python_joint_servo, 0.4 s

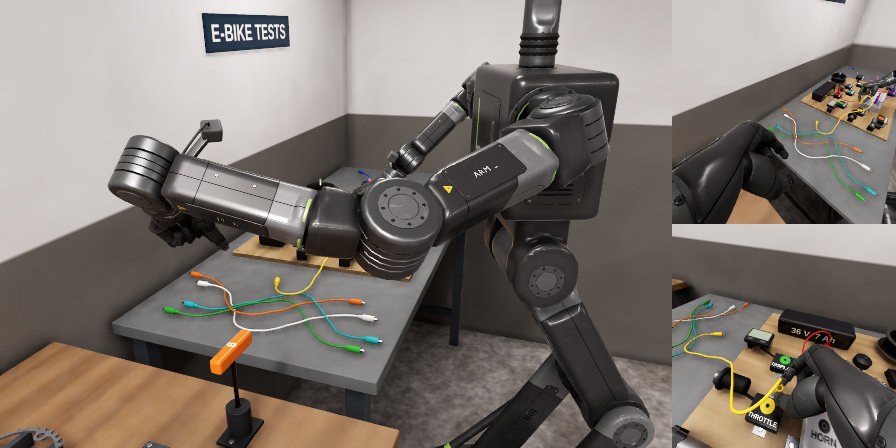R joints 82 103 -127 121 12 -10 104, 302 -391 912, 16 48 -86, 94 -33 -1, 1, tips 14 36 124, 16 59 125, 7 46 62, -10 43 56, -22 42 51. L joints 72 36 -46 53 106 -93 -23, 542 230 1114, -44 -37 -82, -65 76 0, 11, tips 15 -29 125, 15 -66 126, 6 -44 74, -10 -40 66, -21 -39 60. Torso joints 389. Base. Camera 321 979 1421, 4 -94 -35, -100 -3 -2
right.servo_j([1.429, 1.806, -2.209, 2.113, 0.217, -0.176, 1.823])
right.gripper.move(0.001)
right.move_thumb(0.014, 0.036, 0.124)
right.move_index(0.016, 0.059, 0.125)
right.move_middle(0.007, 0.046, 0.062)
right.move_ring(-0.010, 0.043, 0.056)
right.move_little(-0.022, 0.042, 0.051)
left.servo_j([1.248, 0.634, -0.801, 0.921, 1.845, -1.627, -0.408])
left.gripper.move(0.011)
left.move_thumb(0.015, -0.029, 0.125)
left.move_index(0.015, -0.066, 0.126)
left.move_middle(0.006, -0.044, 0.074)
left.move_ring(-0.010, -0.040, 0.066)
left.move_little(-0.021, -0.039, 0.060)
torso.move(0.389)
base.move(0.000, 0.000, 0.000)

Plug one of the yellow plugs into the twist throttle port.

right.servo_j([1.478, 1.797, -2.276, 2.111, 0.198, -0.164, 1.858])
right.gripper.move(0.000)
right.move_thumb(0.017, 0.050, 0.120)
right.move_index(0.017, 0.046, 0.120)
right.move_ring(-0.010, 0.043, 0.055)
left.move_little(-0.021, -0.039, 0.059)
